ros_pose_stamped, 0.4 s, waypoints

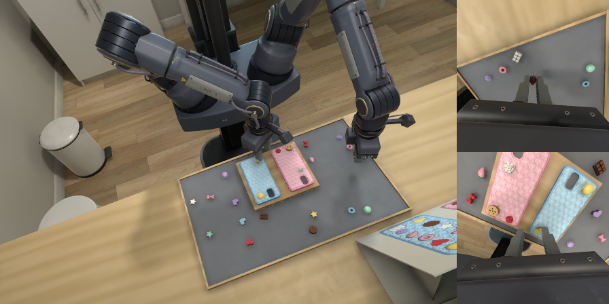R 397 -18 87, -1 0 -100, 53 -84 0, 33. L 513 219 76, 0 0 -100, 92 -40 0, 12. Base. Camera 880 -154 846, -57 5 -82, 31 94 -16
right_pose: {position: {x: 0.3972, y: -0.0176, z: 0.0872}, orientation: {x: 0.960, y: 0.278, z: -0.003, w: 0.000}}
right_gripper: {position: 0.0326}
left_pose: {position: {x: 0.5128, y: 0.2191, z: 0.0757}, orientation: {x: 0.837, y: 0.548, z: -0.001, w: 0.001}}
left_gripper: {position: 0.0124}
base: {forward: 0.0000, left: 0.0000, turn_left: 0.000}

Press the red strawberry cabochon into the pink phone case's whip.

right_pose: {position: {x: 0.4212, y: -0.1290, z: 0.0778}, orientation: {x: 1.000, y: 0.021, z: -0.002, w: -0.002}}
left_pose: {position: {x: 0.4755, y: 0.1321, z: 0.0834}, orientation: {x: 0.922, y: 0.387, z: -0.001, w: 0.001}}
left_gripper: {position: 0.0104}
base: {forward: 0.0000, left: -0.0001, turn_left: 0.000}
